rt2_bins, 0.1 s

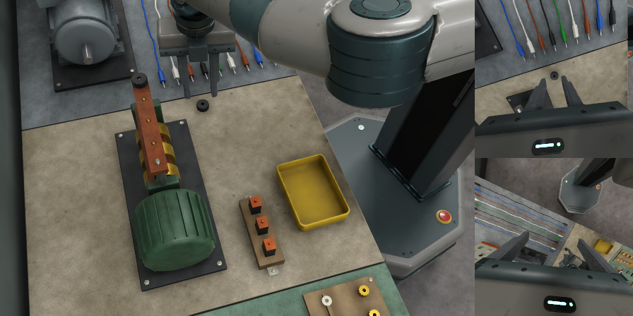R 323 -301 399, 0 0 -100, 0 100 0, 128. L 547 -164 59, 0 0 -100, -90 43 0, 40. Camera 809 380 763, -29 -45 -85, -85 52 2

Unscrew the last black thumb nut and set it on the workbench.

0 128 128 128 128 128 128 0 133 129 145 128 128 95 175
